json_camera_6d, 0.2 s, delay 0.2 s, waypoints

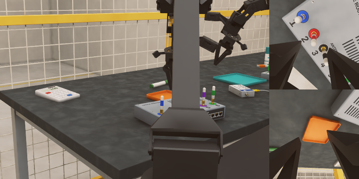R 278 -100 1216, -43 80 41, -31 29 -90, 36. L 112 -14 1019, -2 97 26, 24 -24 94, 35. Camera 376, 2 -97 -26
{"right": {"position": [0.278, -0.100, 1.216], "rotation": [0.845, 0.520, -0.127, -0.314, 0.288, -0.905], "gripper": 0.036}, "left": {"position": [0.112, -0.014, 1.019], "rotation": [-0.970, -0.080, 0.231, 0.244, -0.244, 0.939], "gripper": 0.035}}

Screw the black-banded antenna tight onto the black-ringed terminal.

{"right": {"position": [0.280, -0.100, 1.216], "rotation": [0.846, 0.519, -0.125, -0.311, 0.290, -0.905], "gripper": 0.036}, "left": {"position": [0.117, -0.023, 1.017], "rotation": [-0.902, 0.093, -0.422, -0.432, -0.238, 0.870], "gripper": 0.035}}
